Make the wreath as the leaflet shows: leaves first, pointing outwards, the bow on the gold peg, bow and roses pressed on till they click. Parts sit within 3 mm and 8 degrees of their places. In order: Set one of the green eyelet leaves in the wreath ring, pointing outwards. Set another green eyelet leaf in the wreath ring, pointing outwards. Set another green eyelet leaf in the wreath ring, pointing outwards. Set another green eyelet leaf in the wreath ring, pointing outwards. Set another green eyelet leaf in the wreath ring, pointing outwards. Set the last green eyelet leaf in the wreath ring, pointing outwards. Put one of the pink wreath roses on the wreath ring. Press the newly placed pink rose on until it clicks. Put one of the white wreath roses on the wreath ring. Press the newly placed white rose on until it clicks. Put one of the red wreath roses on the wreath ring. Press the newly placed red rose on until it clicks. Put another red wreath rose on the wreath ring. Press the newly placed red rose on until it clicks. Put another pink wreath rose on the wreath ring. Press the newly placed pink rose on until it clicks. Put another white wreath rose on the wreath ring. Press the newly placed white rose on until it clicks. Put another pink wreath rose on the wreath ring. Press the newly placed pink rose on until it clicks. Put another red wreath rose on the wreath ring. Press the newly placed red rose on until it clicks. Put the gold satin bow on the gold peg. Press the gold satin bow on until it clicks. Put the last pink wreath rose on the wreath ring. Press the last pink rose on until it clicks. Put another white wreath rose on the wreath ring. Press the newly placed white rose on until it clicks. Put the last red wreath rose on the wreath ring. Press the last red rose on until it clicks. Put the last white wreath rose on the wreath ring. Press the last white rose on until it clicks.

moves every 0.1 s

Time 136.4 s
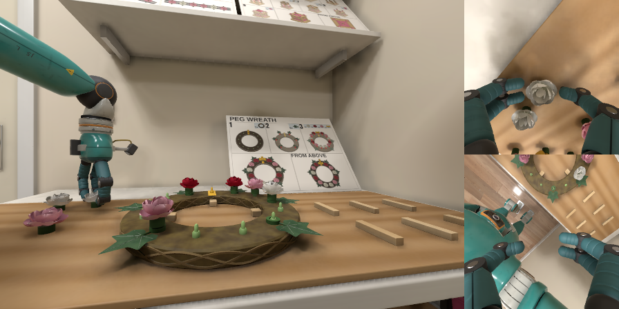C500 R525455286500600500559501581049t500467630i512532631m488532631e595422285 L425528345500600500577500436049t500534630i512468631m488468631e395450279 E491500

L500511500
hold
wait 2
L500500500t500492500i500508500m500509500
Lt500489500i500512500m500512500
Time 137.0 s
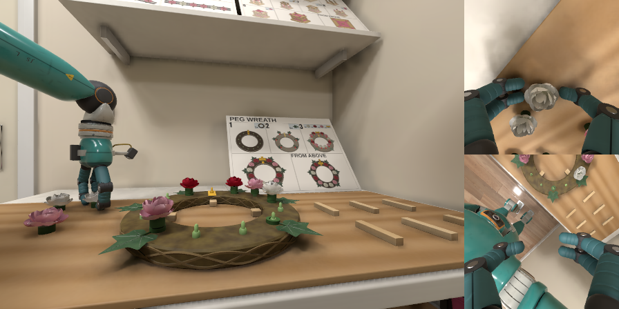C500 R525455286500600500559501581049t500467630i512532631m488532631e595422285 L425529346500600500577500436046t500532630i512469631m488469631e395451280 E491500

L500499500i500512500m500512500
Lt500488500i500512500m500512500
Li500511500m500512500
Lt500493500i500505500m500505500
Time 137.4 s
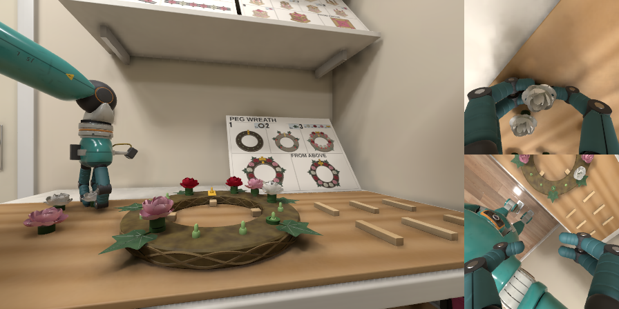C500 R525455286500600500559501581049t500467630i512532631m488532631e595422285 L425529345500600500577500436017t500518630i512484631m488484631e395451280 E491500

Lt500494500i500505500m500505500
Lt500503499i500502499m500502499
Lt500501497i500505498m500505498
Lt500500497i500505498m500505498
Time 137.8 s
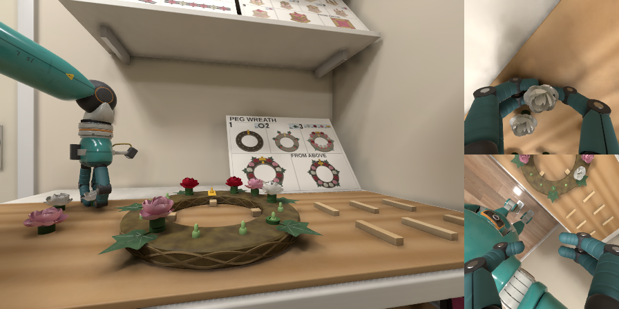C500 R525455286500600500559501581049t500467630i512532631m488532631e595422285 L425529345500600500577500436012t500517629i512488630m488488630e395451280 E491500

Li500504498m500504498
L500499500t500496499i500505499m500504499
L500491500m500504499
L501480499t500497500i500502500m500503500
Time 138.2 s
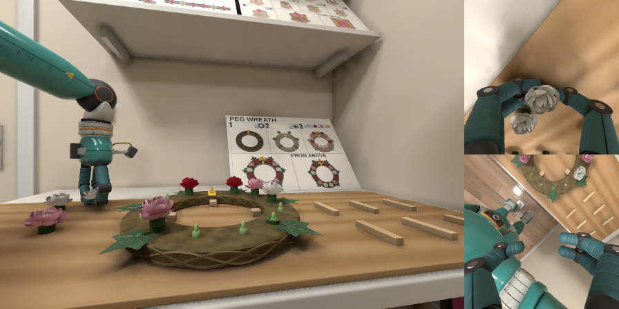C500 R525455286500600500559501581049t500467630i512532631m488532631e595422285 L425528345500600500577500436008t500517628i512491630m488491630e395450280 E491500

L504465498500498500500i500502499e503481494
L510456494500494500500
L524465487500486500500t500497499i500503499m500503499
L537483480500479500500
